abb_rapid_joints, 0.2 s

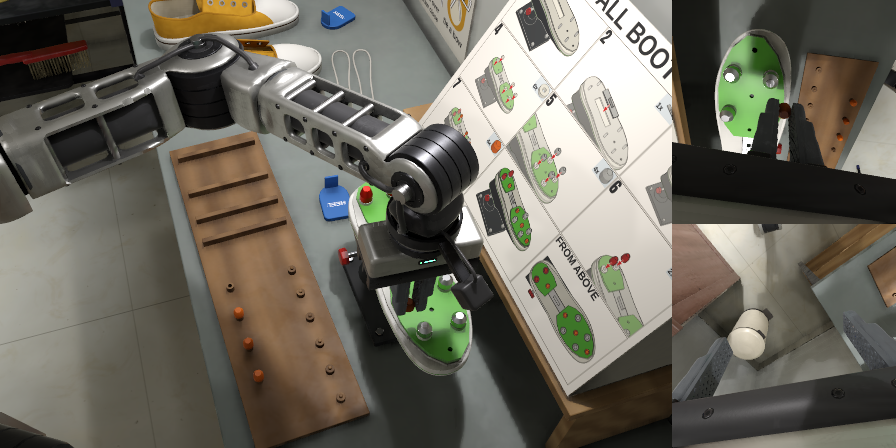R joints 127 34 -89 111 -53 99 -100, 321 -98 355, 0 0 -100, 0 100 0, 110. L joints 92 40 -79 79 -90 103 -32, 520 234 217, -1 0 -100, -95 -32 1, 12. Torso joints 359. Base. Camera 474 -176 873, -5 61 -79, 100 9 0
T_ROB_R: MoveAbsJ [126.9,34.3,-88.7,110.8,-53.4,98.9,-100.0], vmax, fine, tool0;
T_ROB_R: g_MoveTo 110.0;
T_ROB_L: MoveAbsJ [92.0,39.8,-79.0,79.0,-90.3,102.6,-32.0], vmax, fine, tool0;
T_ROB_L: g_MoveTo 11.7;
Set_torso [358.7];
Set_base [0.0,0.0,0.0];

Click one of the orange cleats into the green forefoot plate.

T_ROB_R: MoveAbsJ [126.9,34.2,-88.7,110.8,-53.3,98.9,-100.0], vmax, fine, tool0;
T_ROB_L: MoveAbsJ [92.1,31.0,-80.2,65.6,-92.9,100.7,-33.5], vmax, fine, tool0;
T_ROB_L: g_MoveTo 0.5;
Set_base [-0.1,-0.1,0.0];
